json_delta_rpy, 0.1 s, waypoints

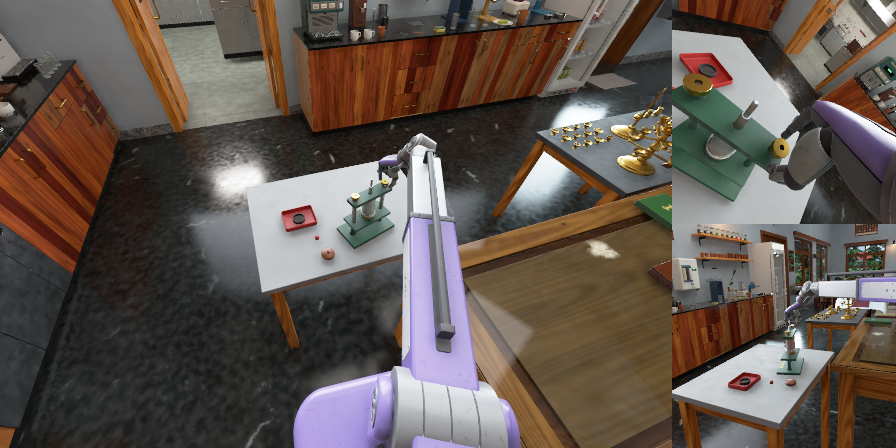R 786 -201 232, -1 -1 -100, 92 40 -1, 21, tips 15 20 122, 15 75 123, 7 36 86, -9 31 78, -18 32 70. Base. Head -12 49. Camera 33 154 920, 64 -14 -75, -21 -98 0

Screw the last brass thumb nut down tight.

{"arm": {"position": {"x": 1.0, "y": 0.2, "z": 0.1}, "rotation": {"roll": 0.8, "pitch": -0.1, "yaw": 17.9}, "grip": 0.21, "thumb": {"thumb_x": 0.4, "thumb_y": -0.6, "thumb_z": 0.1}, "index": {"index_x": -0.1, "index_y": -0.1, "index_z": 0.0}, "middle": {"middle_x": -0.4, "middle_y": 0.0, "middle_z": -0.1}, "ring": {"ring_x": -0.4, "ring_y": -0.6, "ring_z": -0.9}, "little": {"little_x": 0.3, "little_y": 0.3, "little_z": -0.1}}, "base": {"forward": -0.1, "left": -0.1, "turn_left": 0.0}, "head": {"pan": 0.3, "tilt": -0.7}}
